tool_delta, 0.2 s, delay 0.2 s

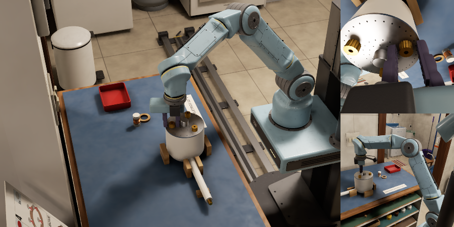R -17 1136 1372, 0 100 0, -100 0 2, 26. Camera 2172, -2 62 78, 100 3 0

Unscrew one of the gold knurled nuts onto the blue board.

R510504500499500599500
